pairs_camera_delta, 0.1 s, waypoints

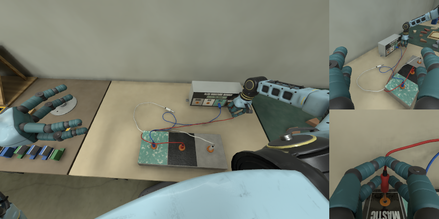R 422 20 727, -1 63 78, -100 -4 2, 0, tips 19 -3 131, 19 6 132, -19 13 131, -19 -11 131. L -242 -1 307, 78 -40 48, 61 67 -43, 112, tips 19 66 131, 19 -66 131, -19 -66 131, -19 66 131. Base. Camera 650, 0 -58 -81

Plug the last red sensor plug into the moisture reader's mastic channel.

R: position x=+0 y=-9 z=+6 rotation rx=+0.1 ry=+0.0 rz=-0.1 thumb thumb_x=+0 thumb_y=+34 thumb_z=-27 index index_x=+0 index_y=-47 index_z=-47 middle middle_x=+0 middle_y=-46 middle_z=-41 ring ring_x=+0 ring_y=+46 ring_z=-42 | L: position x=+1 y=+0 z=+0 rotation rx=+0.1 ry=+0.0 rz=+0.0 | base forward=+0 left=+0 turn_left=+0.0
